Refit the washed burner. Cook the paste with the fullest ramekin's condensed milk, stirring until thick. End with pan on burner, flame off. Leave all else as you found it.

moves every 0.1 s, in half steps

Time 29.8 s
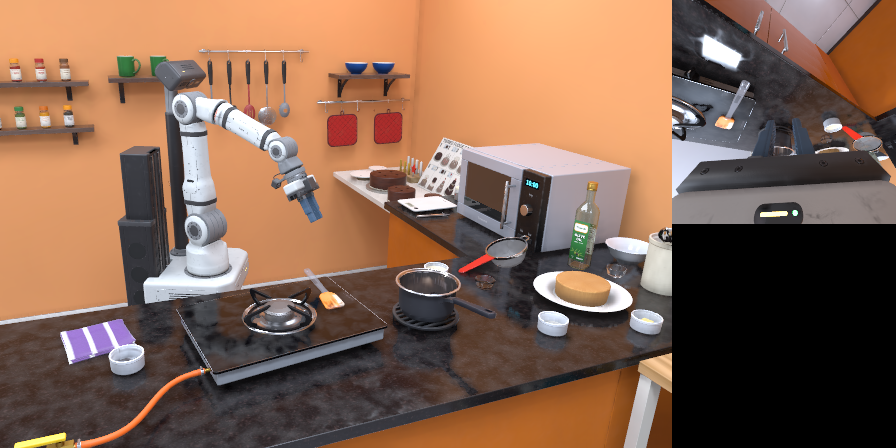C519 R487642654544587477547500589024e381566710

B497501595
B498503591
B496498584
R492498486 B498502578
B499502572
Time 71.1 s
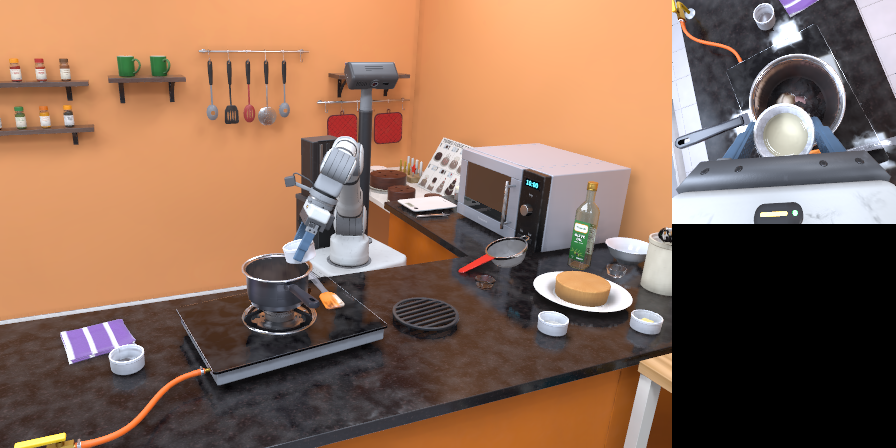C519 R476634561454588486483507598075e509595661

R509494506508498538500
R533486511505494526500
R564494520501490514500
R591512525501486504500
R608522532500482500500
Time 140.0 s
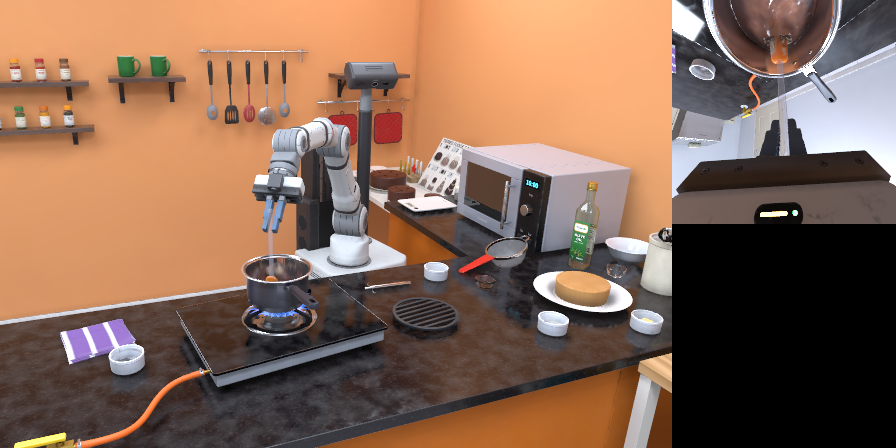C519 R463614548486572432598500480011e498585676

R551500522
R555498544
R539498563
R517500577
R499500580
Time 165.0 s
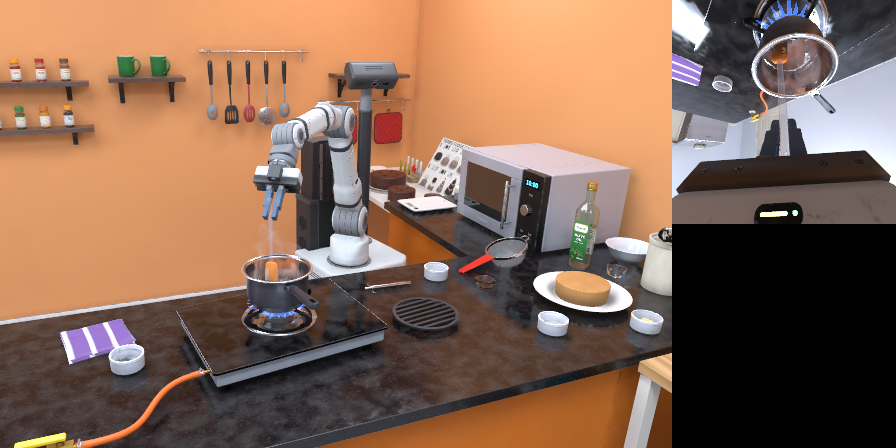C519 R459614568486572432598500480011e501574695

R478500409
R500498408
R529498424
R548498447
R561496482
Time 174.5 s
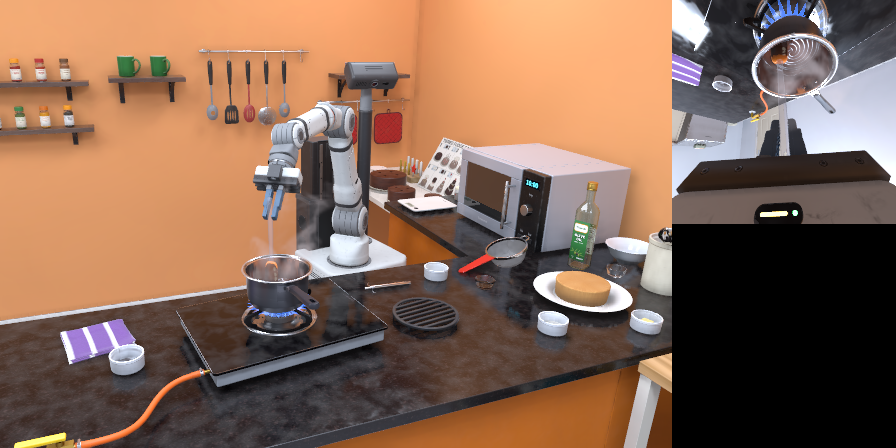C519 R459614568486572433598500480011e501574695

R478500409
R501498410
R529498424
R548498447
R560498480
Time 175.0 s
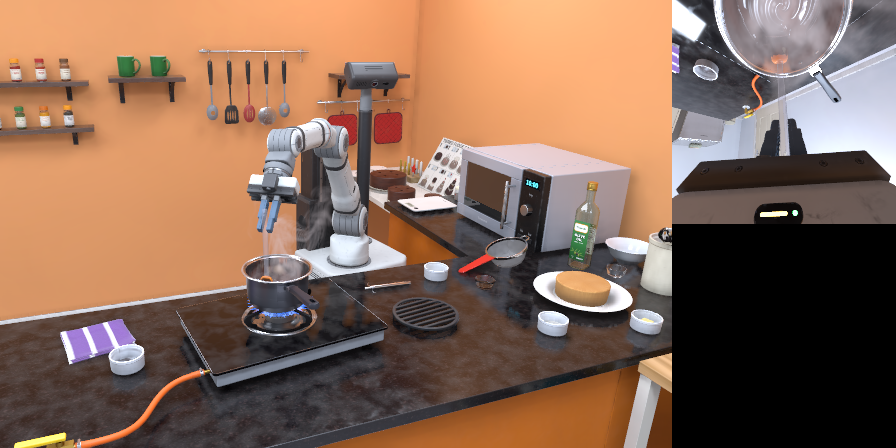C519 R462614547486573433598500479011e497586675

R565498514
R560498550
R545498578
R520498592
R499500593
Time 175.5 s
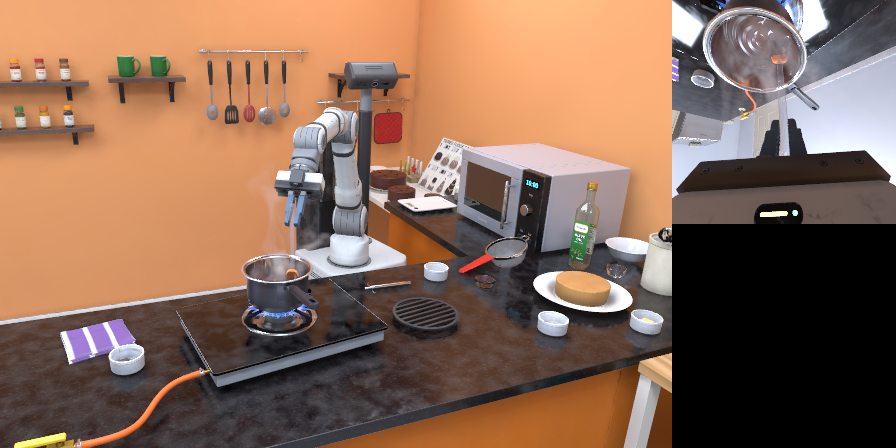C519 R475614561485572432598501480011e505575692

R474502576
R453500554
R439500518
R434500484
R442502448
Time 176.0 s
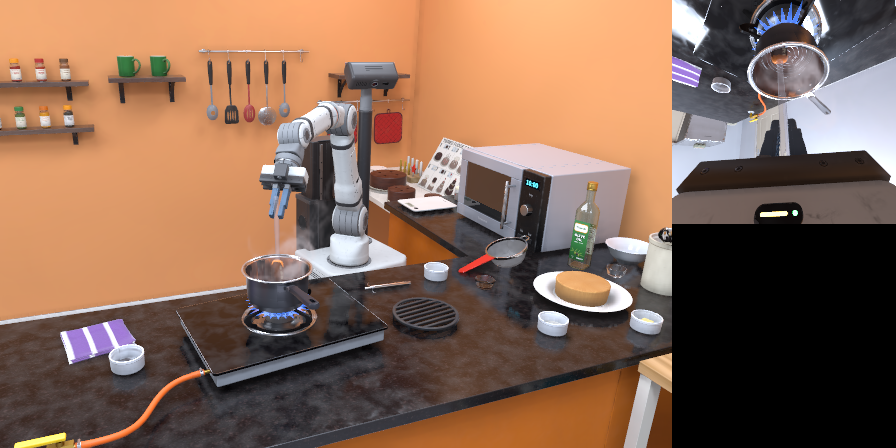C519 R462614571486572432598500480011e503572699

R454500424
R478498409
R500498408
R529500424
R548498447
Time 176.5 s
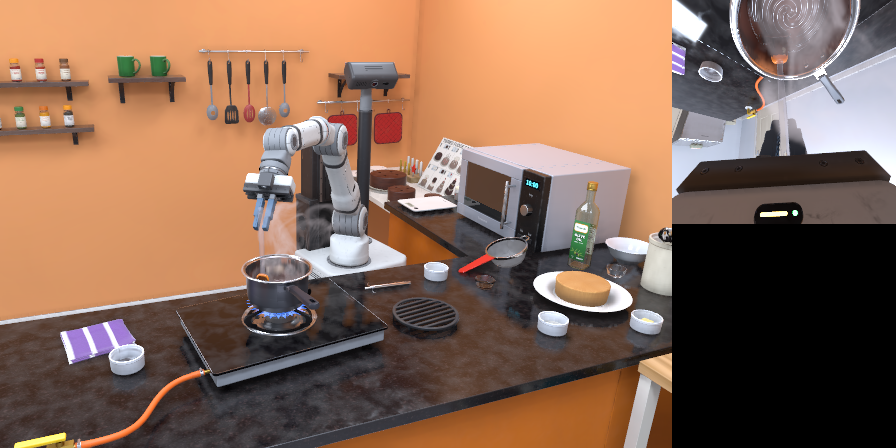C519 R459615549486573433598500480011e496585677

R561496482
R563498515
R558498552
R547498577
R522498591
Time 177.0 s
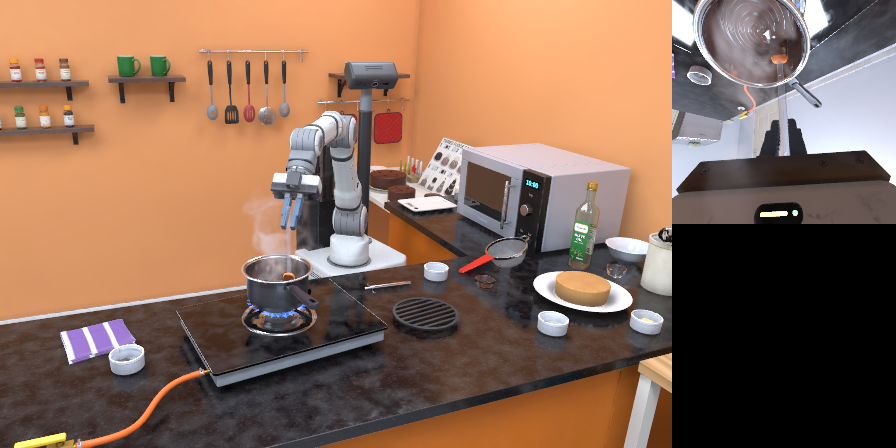C519 R474614556485572432598501479011e504577687

R499500593
R473502577
R458500551
R463500500
R478502457
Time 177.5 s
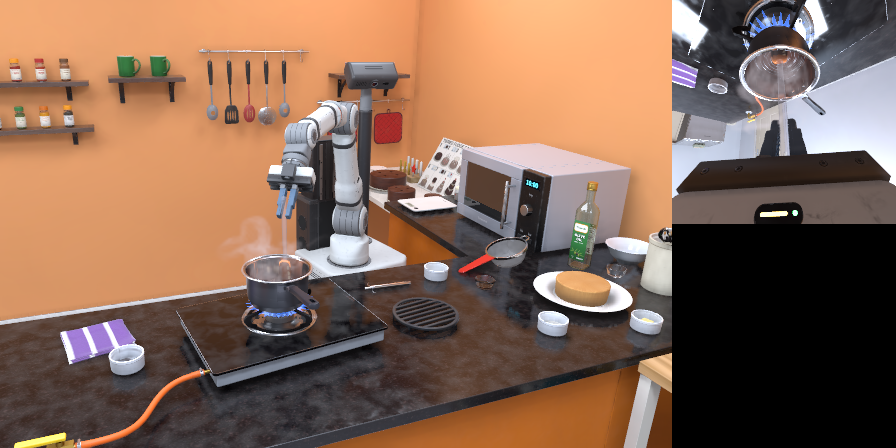C519 R468614571486572432598500480011e505572700

R485502429
R486500423
R484498425
R485498429
R488498439
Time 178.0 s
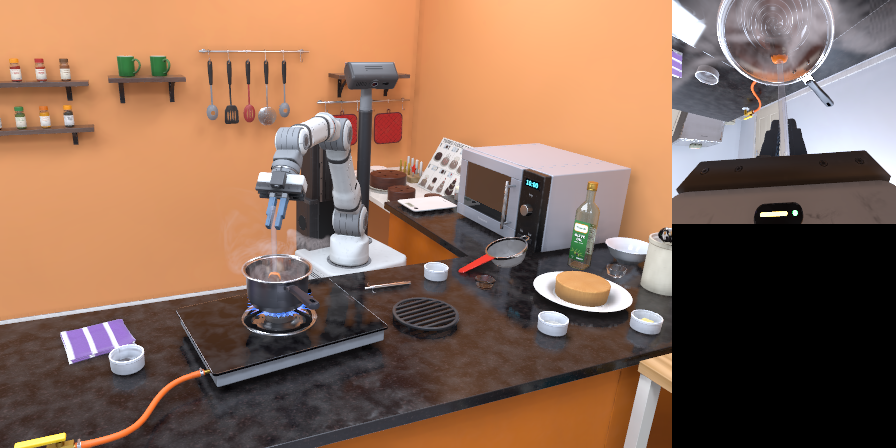C519 R464614552486573433598500480011e499582680

R492498456
R496498478
R498498494
R500498500
hold
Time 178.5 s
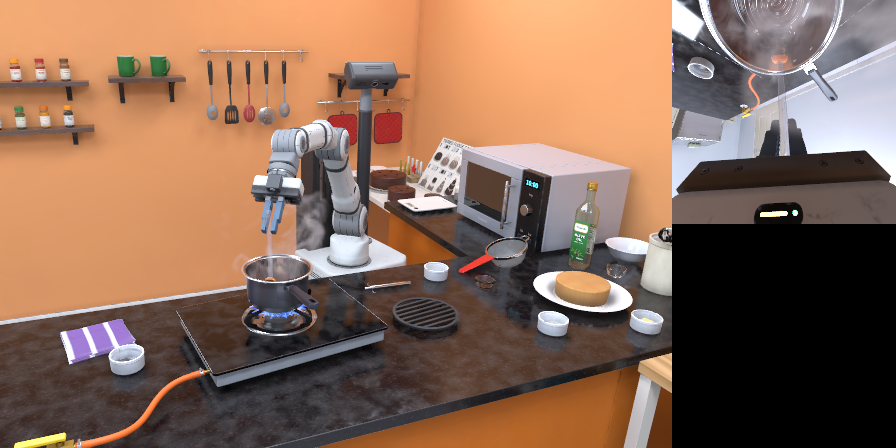C519 R462614546486572432598500480011e497586674

hold
hold
hold
hold
hold
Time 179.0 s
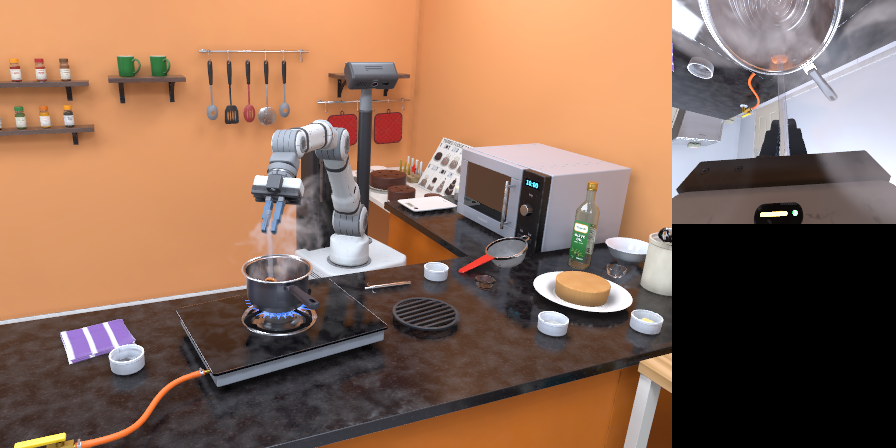C519 R463614546486572432598500480011e497586674

hold
hold
hold
hold
hold
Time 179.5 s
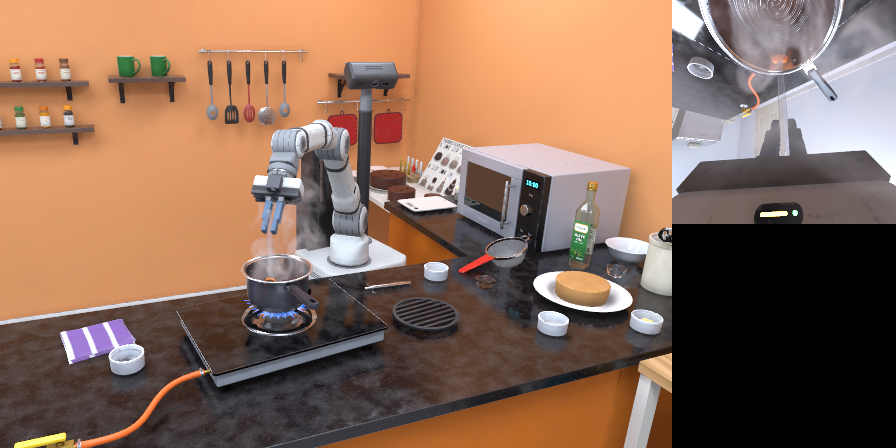C519 R463614546486572432598500480011e497586674

hold
hold
hold
hold
hold
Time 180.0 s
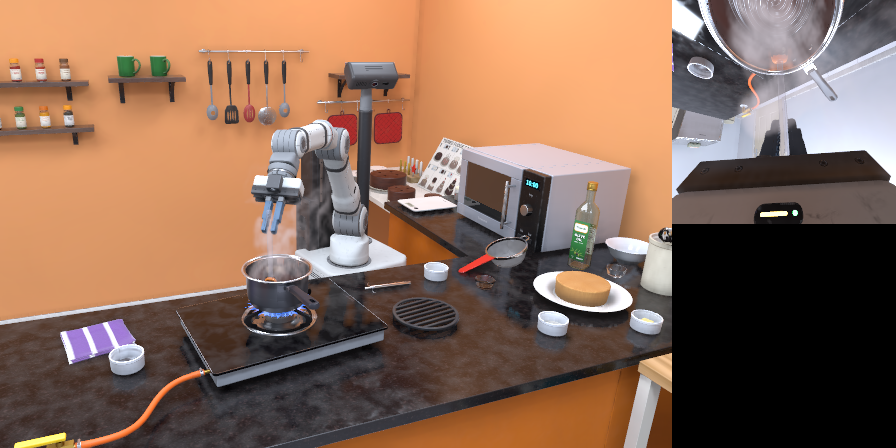C519 R463614546486572432598500480011e497586674

R528500511
R556500526
R562496551
R546498576
R520500592
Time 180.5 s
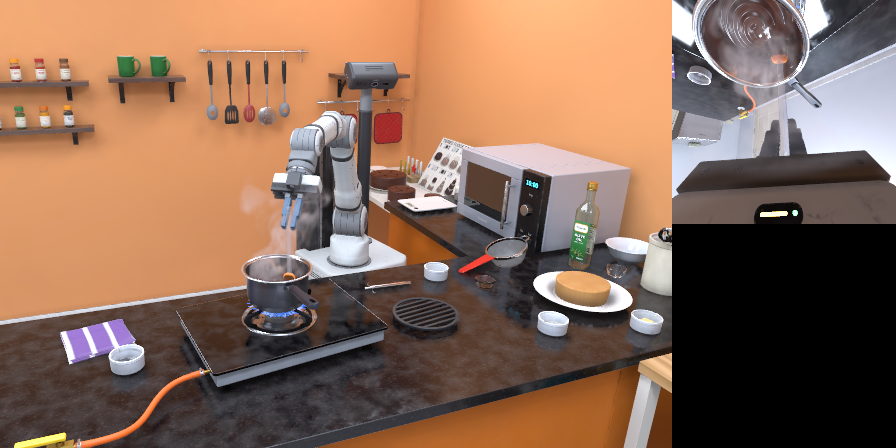C519 R474614556485572432598501479011e504577687

R499500593
R473500575
R452500553
R439500518
R435500486
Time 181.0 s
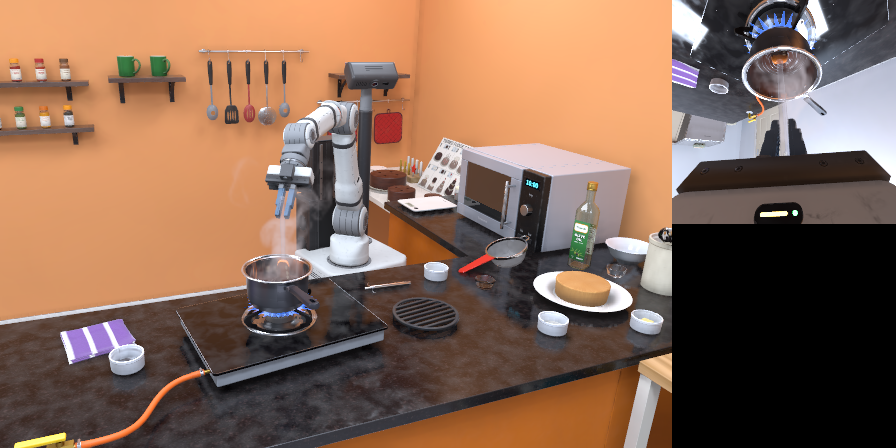C519 R466614573486572432598500480011e504571701

R442500448
R454500424
R478500409
R500500408
R529498424
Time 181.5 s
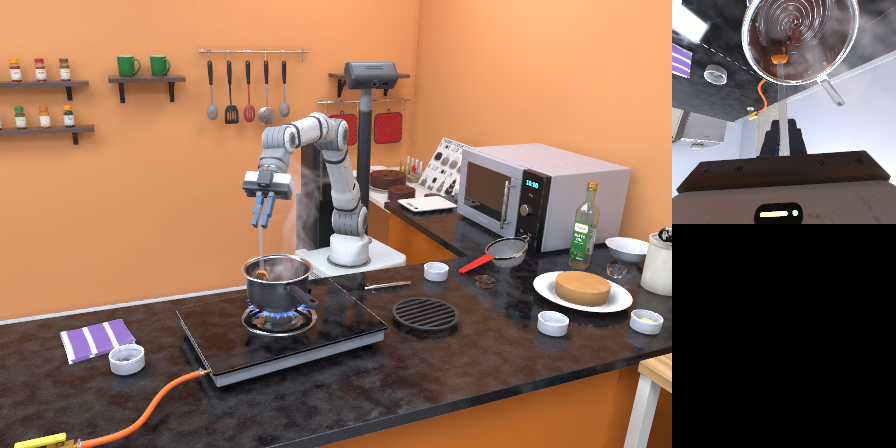C519 R456614553486573433598500480011e496582680

R548498447
R561496482
R565498514
R560498550
R545498578
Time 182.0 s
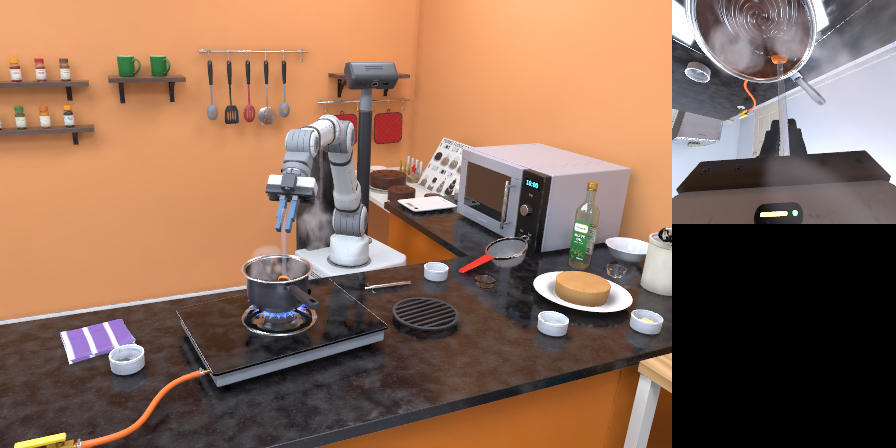C519 R472614551485572432598501479011e502580682

R520498592
R499500593
R474502576
R453500554
R439500518
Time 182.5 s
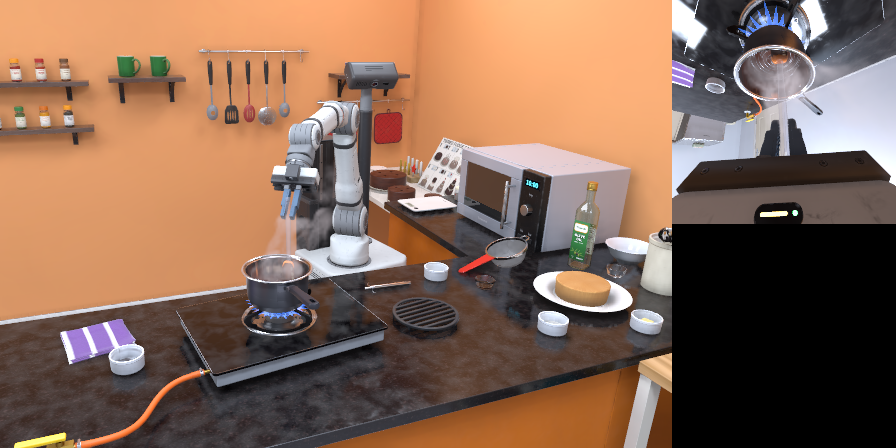C519 R469614572486572432598500480011e505571702

R434500484
R442500448
R454500424
R478500409
R500500408
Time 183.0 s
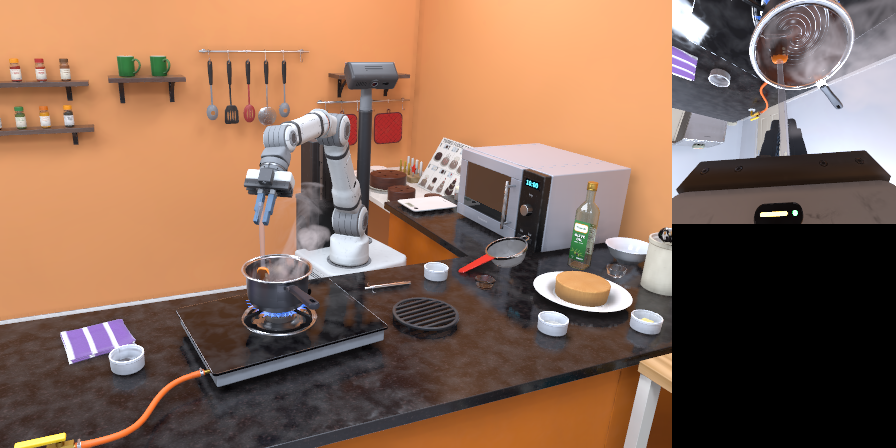C519 R456614558486573433598500480011e497579685

R527498423
R548498447
R561496482
R565498517
R558498552
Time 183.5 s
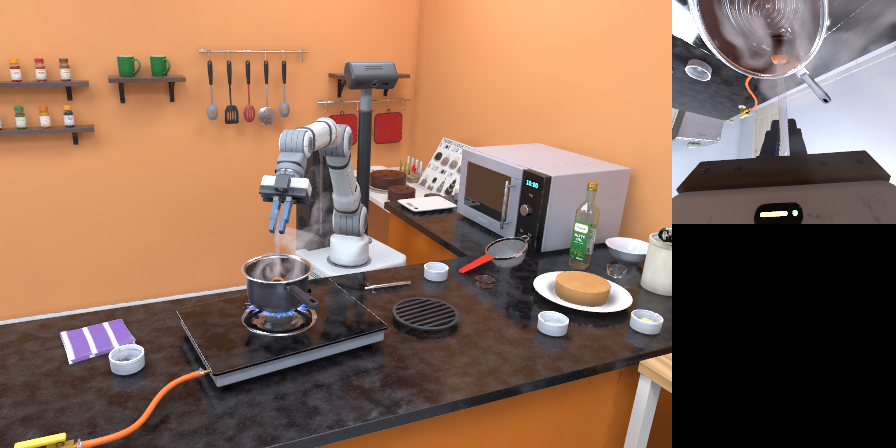C519 R469614548485572432598501479011e501583678

R546498576
R522498591
R499500593
R473500577
R458500551
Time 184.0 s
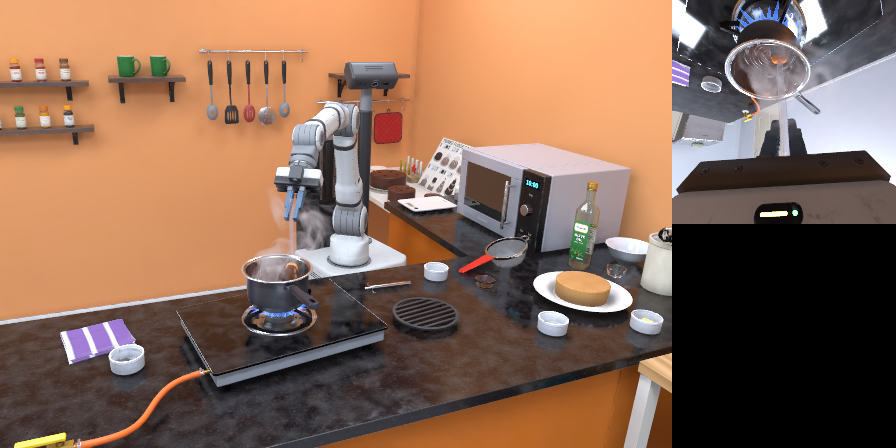C519 R472614570486572432598500480011e506572700

R463502500
R478502457
R485502429
R486498423
R485498426
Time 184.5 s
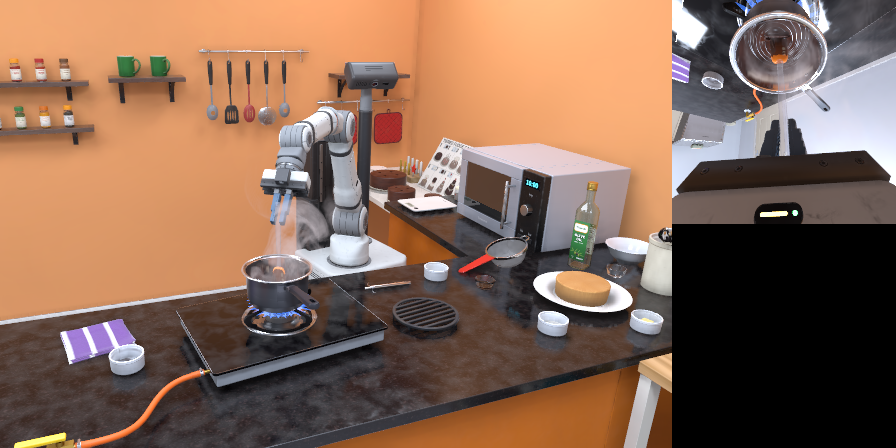C519 R465614560486573433598500480011e501577689

R485500429
R488498439
R491498454
R495498476
hold
